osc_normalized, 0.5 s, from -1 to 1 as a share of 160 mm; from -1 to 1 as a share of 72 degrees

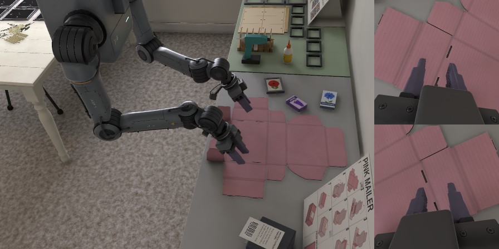R 505 -184 66, 50 -1 -86, -24 -96 -13, 38. L 510 94 67, 51 -1 -86, 21 -97 13, 38. Base. Camera 561 -1127 1131, -18 71 -68, 98 16 -10

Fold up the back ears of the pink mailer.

[0.630, -0.273, -0.174, -0.004, -0.021, 0.000, 0.19, 0.638, 0.257, -0.176, 0.005, -0.018, 0.001, 0.19, 0.000, 0.000, 0.000]
